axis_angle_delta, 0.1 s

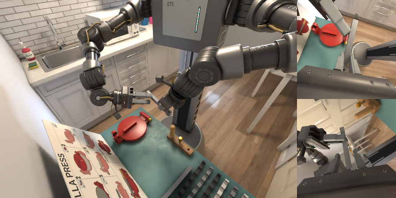R 451 26 216, -68 70 -22, -5 -34 -94, 40. L 439 96 199, -7 -52 -85, -99 14 0, 16. Base. Camera 796 328 627, -56 -49 -67, -61 79 -7

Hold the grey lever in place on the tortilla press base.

right position: -1.2 1.0 -0.3; rotation: 0.57 0.13 -0.81 0.4
left position: 0.0 0.0 0.1; rotation: -1.00 -0.01 0.03 0.2; gripper: 0.0
base: 0.0 0.0 0.0
